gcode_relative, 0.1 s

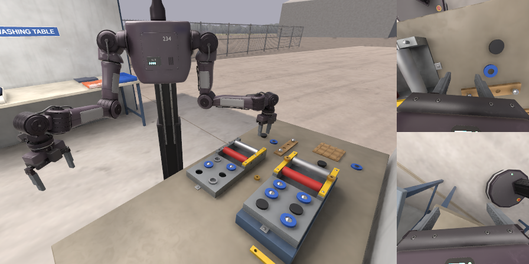R 490 -393 166, 0 0 -100, -93 38 0, 110. L 172 562 91, 1 -1 -100, -34 94 -1, 55. Base. Camera 1063 45 619, -87 12 -48, 14 99 0

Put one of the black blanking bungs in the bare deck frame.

T2 G91 G1 X-18.8 Y12.0 Z-6.4 A-0.2 B0.4 C4.7 S55.1
